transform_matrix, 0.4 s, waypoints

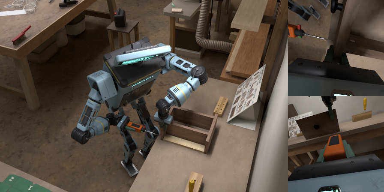R 213 -120 788, 88 48 2, 48 -88 -1, 42. L 399 -15 870, 0 0 -100, 87 50 0, 18. Base. Camera 1375 -778 2312, -62 40 -68, 58 81 -5
right matrix: -0.016 0.476 0.879 0.213 -0.021 -0.879 0.476 -0.120 1.000 -0.011 0.024 0.788; gripper: 0.042
left matrix: -0.500 0.866 0.002 0.399 0.866 0.500 -0.003 -0.015 -0.004 0.001 -1.000 0.870; gripper: 0.018
base: 0.000 0.000 0.000

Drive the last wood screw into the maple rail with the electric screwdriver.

right matrix: -0.018 0.477 0.879 0.215 -0.023 -0.879 0.476 -0.120 1.000 -0.011 0.027 0.788; gripper: 0.032
left matrix: -0.500 0.866 0.008 0.399 0.866 0.500 0.001 -0.015 -0.003 0.007 -1.000 0.870; gripper: 0.000
